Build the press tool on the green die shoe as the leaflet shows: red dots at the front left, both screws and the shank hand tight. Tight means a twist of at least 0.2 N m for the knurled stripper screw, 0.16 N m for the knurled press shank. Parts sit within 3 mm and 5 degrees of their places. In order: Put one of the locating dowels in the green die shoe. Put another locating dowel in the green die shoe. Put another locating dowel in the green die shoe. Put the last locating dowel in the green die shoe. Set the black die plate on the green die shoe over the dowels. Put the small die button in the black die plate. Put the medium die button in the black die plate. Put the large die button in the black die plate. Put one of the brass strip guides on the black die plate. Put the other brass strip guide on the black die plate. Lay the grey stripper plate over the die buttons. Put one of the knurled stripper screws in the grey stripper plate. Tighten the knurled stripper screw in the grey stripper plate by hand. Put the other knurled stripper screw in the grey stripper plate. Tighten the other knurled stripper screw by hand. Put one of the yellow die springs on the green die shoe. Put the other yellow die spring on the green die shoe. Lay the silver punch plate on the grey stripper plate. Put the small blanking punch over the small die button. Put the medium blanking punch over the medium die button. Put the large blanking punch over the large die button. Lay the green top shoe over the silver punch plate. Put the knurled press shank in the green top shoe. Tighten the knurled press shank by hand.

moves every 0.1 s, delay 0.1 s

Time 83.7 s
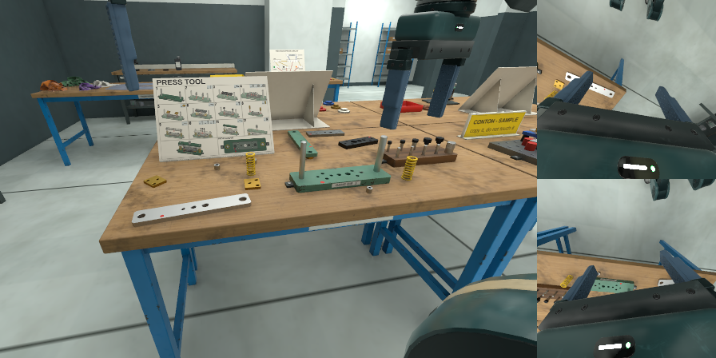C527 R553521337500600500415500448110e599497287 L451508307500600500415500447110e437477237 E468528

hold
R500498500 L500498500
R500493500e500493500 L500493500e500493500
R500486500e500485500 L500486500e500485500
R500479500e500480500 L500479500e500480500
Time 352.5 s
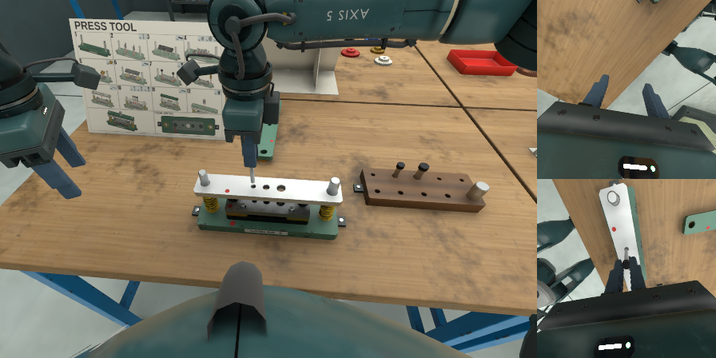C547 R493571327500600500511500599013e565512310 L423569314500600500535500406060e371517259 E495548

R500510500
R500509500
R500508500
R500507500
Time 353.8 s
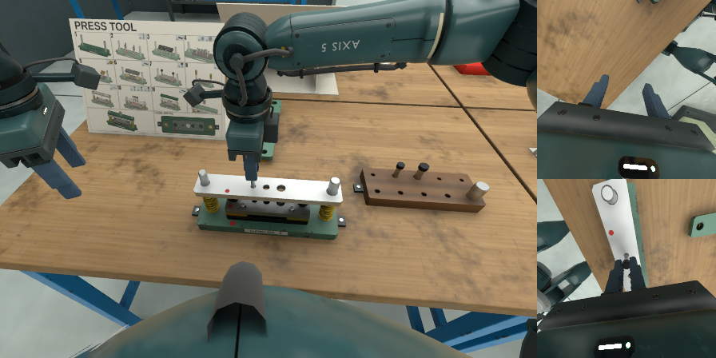C547 R493582328500600500511500599013e564517312 L423569314500600500535500406060e371517259 E495548

R500518500
R500513500
R500509500
hold
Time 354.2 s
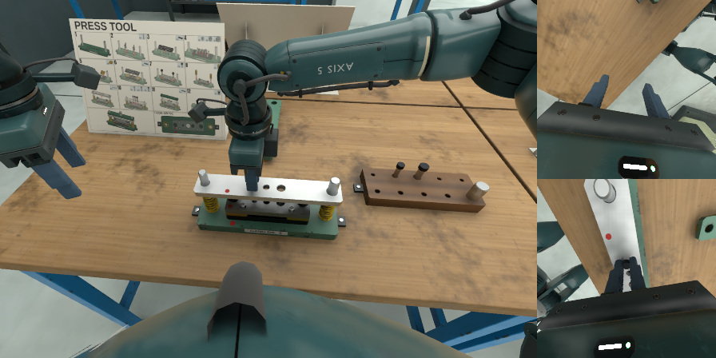C547 R493588328500600500511500599013e564520312 L423569314500600500535500406060e371517259 E495548

hold
R500502500500500500511
hold
hold
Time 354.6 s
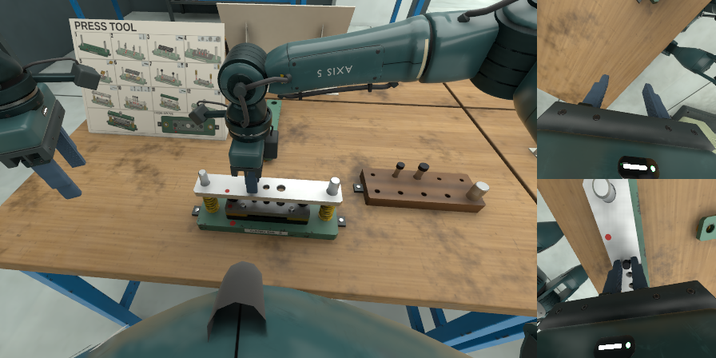C547 R493588328500600500511500599024e564520312 L423569314500600500535500406060e371517259 E495548

hold
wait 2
R500494500
R501487501500500500516
R503481501
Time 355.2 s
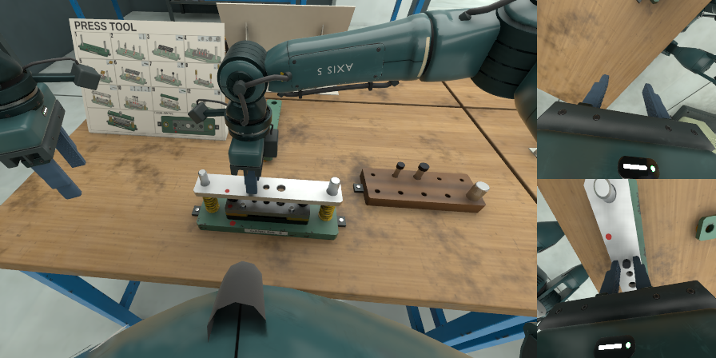C547 R493586328501600500511500599027e564519312 L424569314500600500535500406060e371517259 E495548

R507481502
R517488505
R528497508e525495494
R540503511
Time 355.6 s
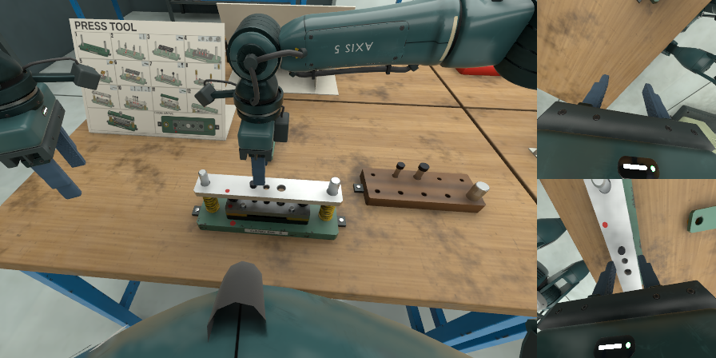C547 R500581329500600500511500599040e571516310 L424569314500600500535500406060e371517259 E495548

R547504514
R550504515
R550505514
R550505514
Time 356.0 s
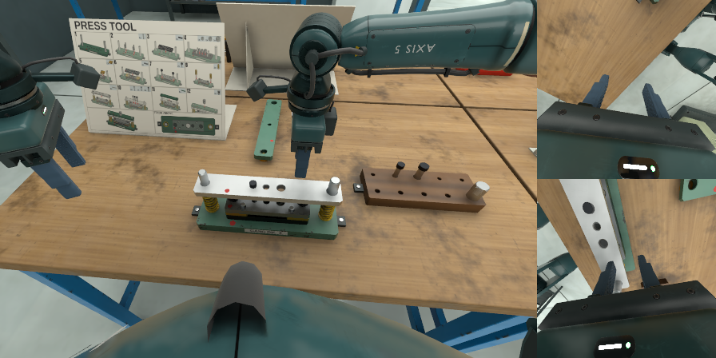C547 R522582335500600500511500599040e588518305 L423569314500600500535500406060e371517259 E495548

R550504514
R551504515e531504481
R551504515e529503480
R550504515e525504481
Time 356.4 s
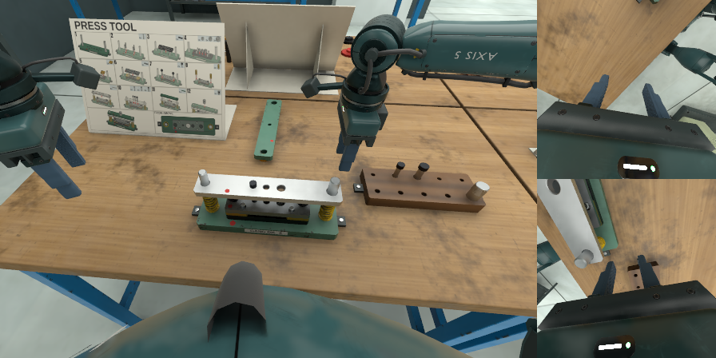C547 R544585340500600500511500599040e602520296 L423569314500600500535500406060e371517259 E495548

R550504515
R550504514
R550504514
R545504513
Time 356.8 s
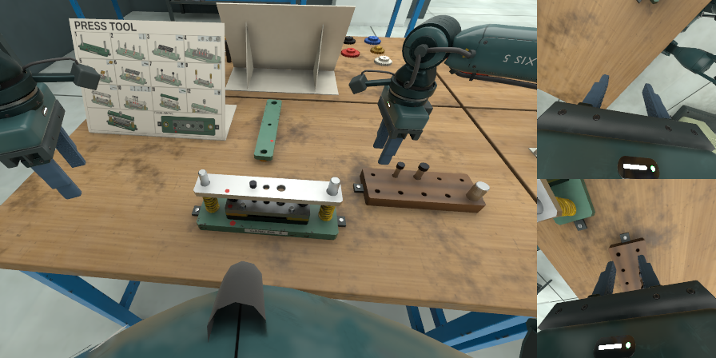C547 R563586345499600499511501599040e609522290 L423569314500600500535500406060e371517259 E495548

R537505511
R525510508
R514516505
R505518502
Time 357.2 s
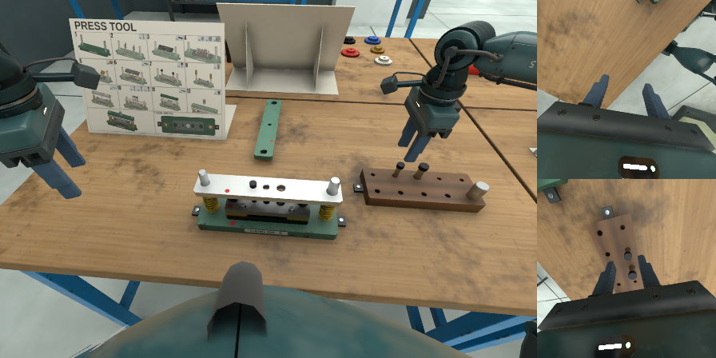C547 R577590349499600499511501599040e614525286 L423569314500600500535500406060e371517259 E495548

R502515500
R500509500
hold
hold
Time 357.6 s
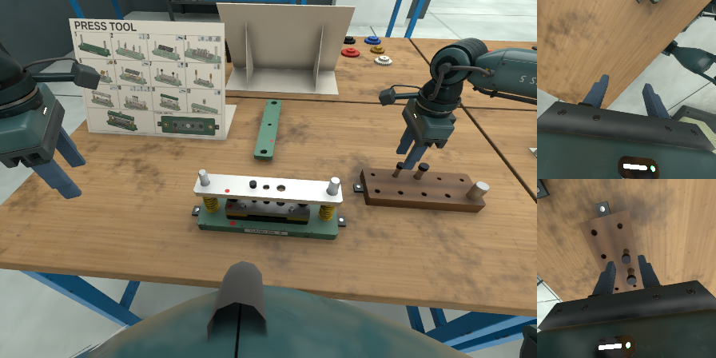C547 R578595349500600499511501599040e614528286 L423569314500600500535500406060e371517259 E495548

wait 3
R500505499
R500510499
R500512499
R500510500
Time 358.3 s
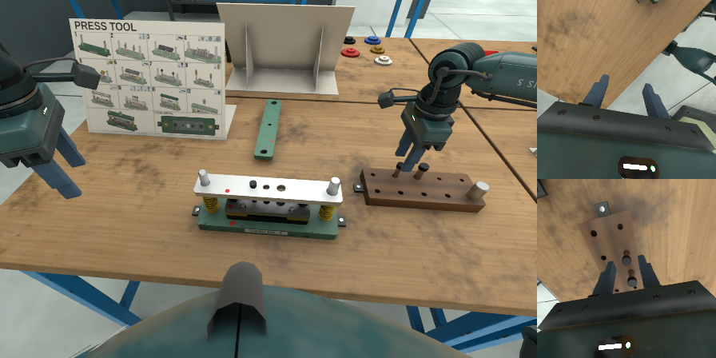C547 R578598349500600500511500599040e614529286 L424569314500600500535500406060e371517259 E495548

hold
hold
R500500500500500500461
hold
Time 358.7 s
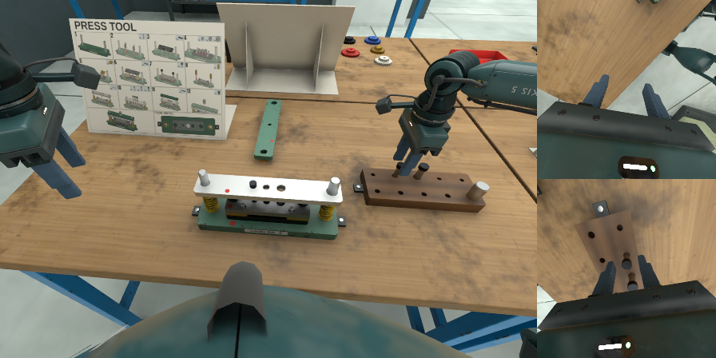C547 R578600349500600500511500599040e614529286 L424569314500600500535500406060e371517259 E495548

hold
hold
hold
hold
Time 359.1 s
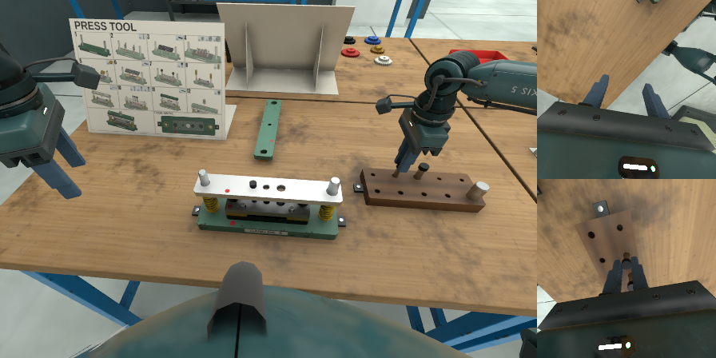C547 R578600349500600499511501599016e614529286 L424569314500600500535500406060e371517259 E495548

hold
hold
R500493500e500493499
R500485500
R500477500
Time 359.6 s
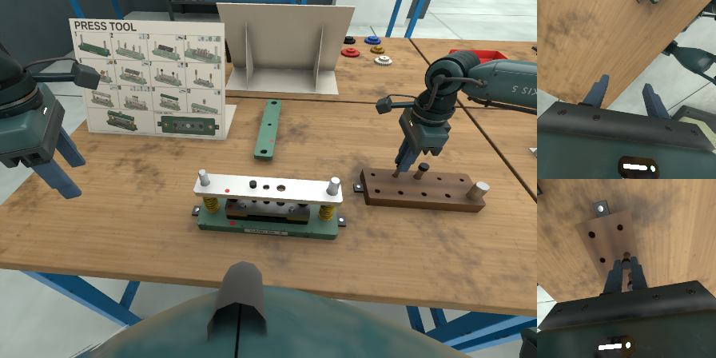C547 R578597349500600500511500599016e614527286 L423569314500600500535500406060e371517259 E495548

R498473500
R491476497
R482482494
R470485490
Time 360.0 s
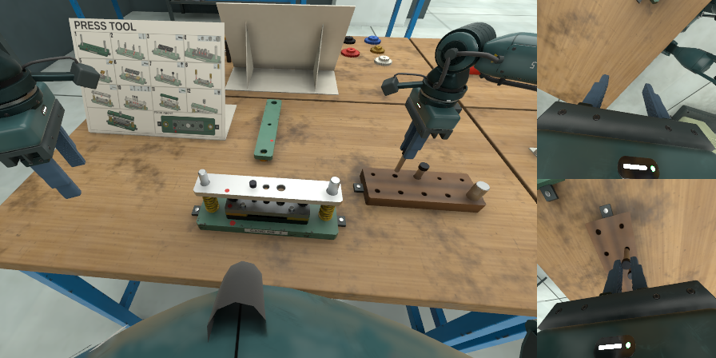C547 R575587348500600500511500599016e613524286 L423569314500600500535500406060e371517259 E495548

R459486487
R453486485
R451485485
R450485485e478485517
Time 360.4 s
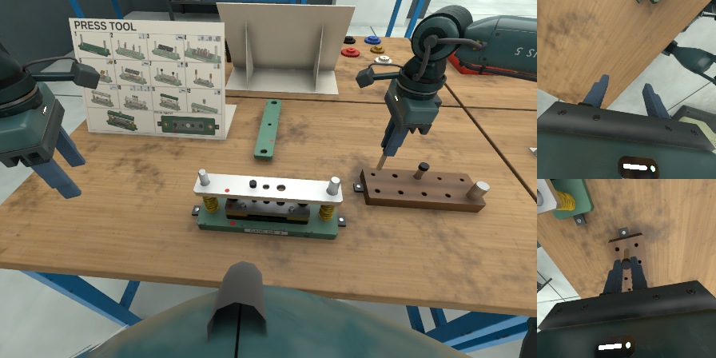C547 R557581343500600500511500599016e608520291 L424569314500600500535500406060e371517259 E495548

R450485484
R451485484
R451485484
R451485484
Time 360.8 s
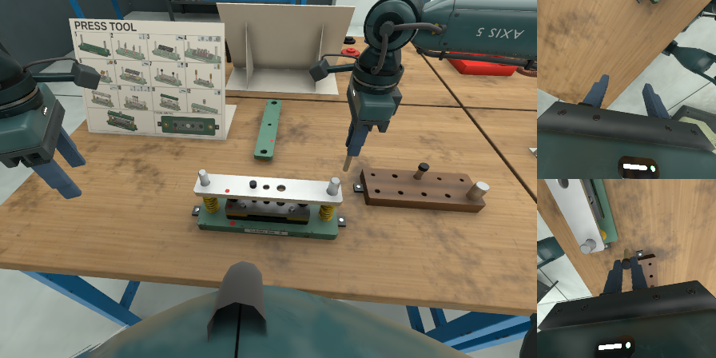C547 R535575337500600500511500599016e596515299 L424569314500600500535500406060e371517259 E495548

R450485484
R450484484
R452485485e462486512
R457487486e464487509
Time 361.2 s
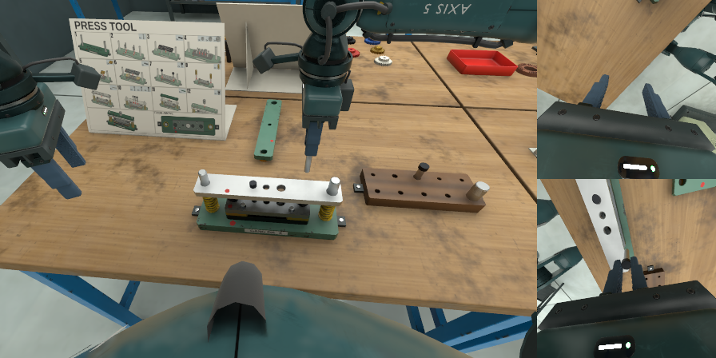C547 R514568331500600500511500599016e581509306 L424569314500600500535500406060e371517259 E495548

R464490489
R475500493
R486511496
R495516498
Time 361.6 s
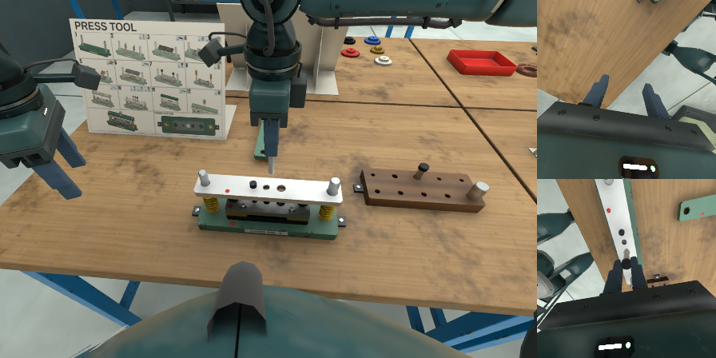C547 R500566327500600500511500599016e571508308 L424570314500600500535500406060e371517259 E495548

R499515500
R500509500
hold
hold
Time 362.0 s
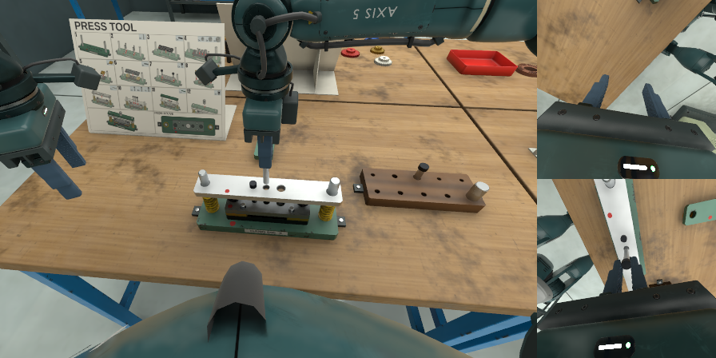C547 R499571327500600500512500599016e571510309 L424569314500600500535500406060e371517259 E495548

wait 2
R500503500
R500507500
R500509500
R500509500
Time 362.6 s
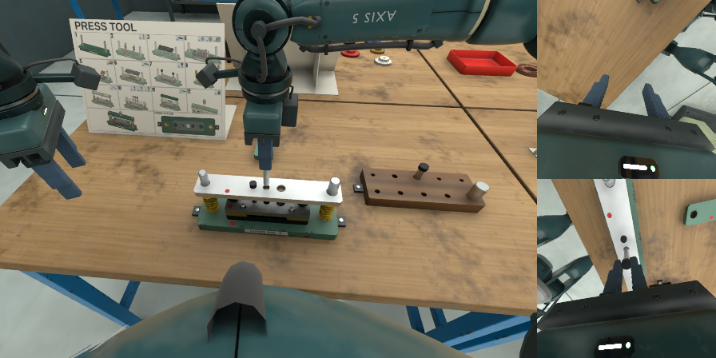C547 R499573327500600500511500599016e571511309 L423569314500600500535500406060e371517259 E495548

R500509499
R500507500
hold
R500501500
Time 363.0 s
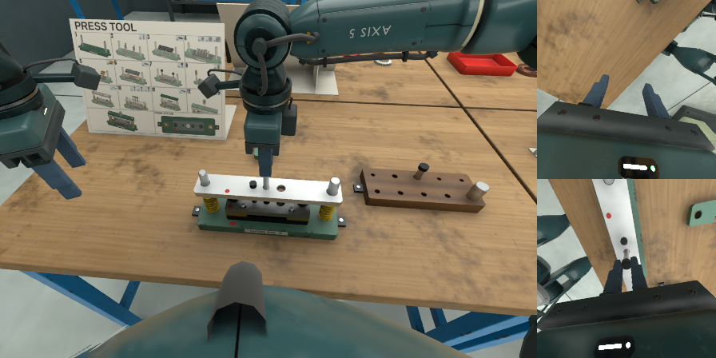C547 R499577327500600500511500599016e571513310 L423569314500600500535500406060e371517259 E495548

hold
R500500500
R500500500
R500504500
R500509500
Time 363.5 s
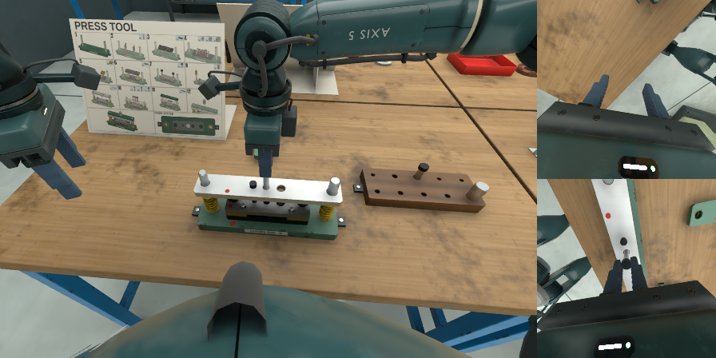C547 R499577327500600500511500599016e571513310 L423569314500600500535500406060e371517259 E495548

R500514500
R500517500
R500518500
R500517500
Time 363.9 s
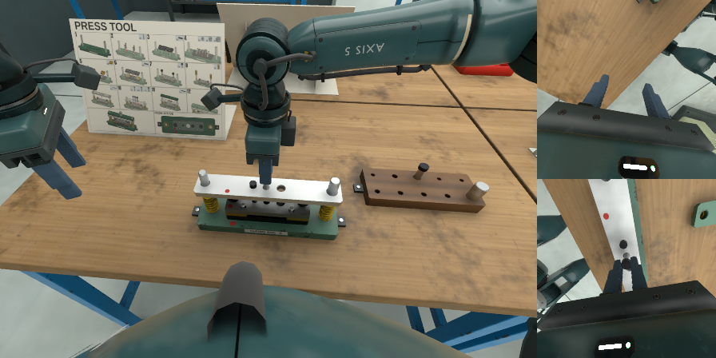C547 R499583327500600500511500599016e570517311 L423569314500600500535500406060e371517259 E495548

R500514500
R500509500
hold
R500502500
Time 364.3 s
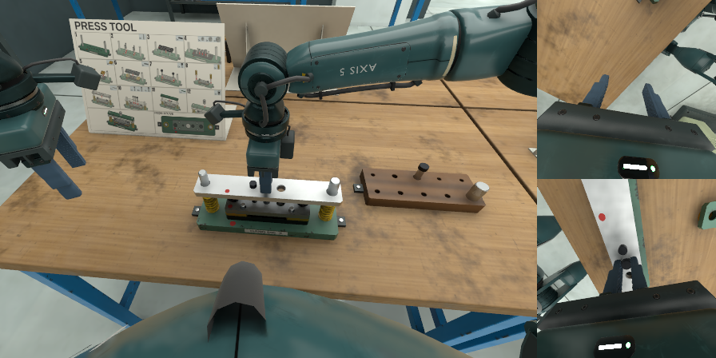C547 R499588327500600500512500599016e570519311 L423569314500600500535500406060e371517259 E495548

hold
hold
R500502500500500500511
hold
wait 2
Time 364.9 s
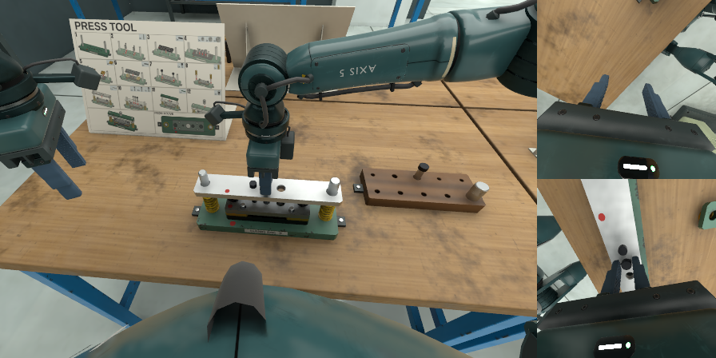C547 R499589327501600500512500599025e570519311 L424570314500600500535500406060e371517259 E495548

hold
hold
R500494500
R500487500500500500516
R502481501e502489497
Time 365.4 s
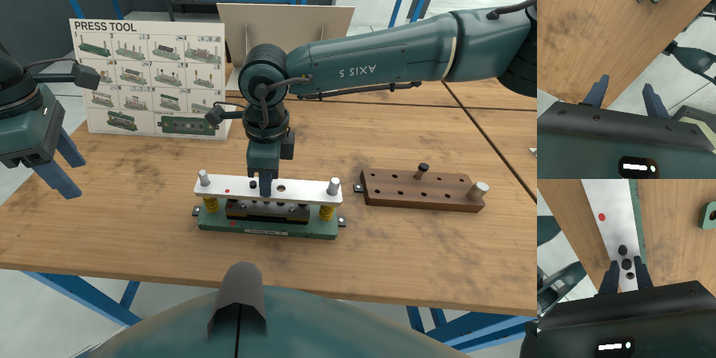C547 R499588327501600500512500599027e570518311 L423569314500600500535500406060e371517259 E495548

R506481503e505488496
R515488509500499500500
R524497514500498500500
R534502520500497500500
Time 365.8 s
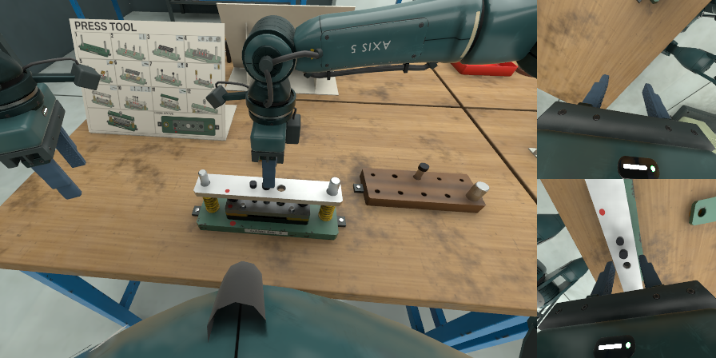C547 R504581329500600500510500599043e576515309 L424569314500600500535500406060e371517259 E495548

R542504524500496500500
R545504525500496500500
R545504524500496499500
R546504522500496499500
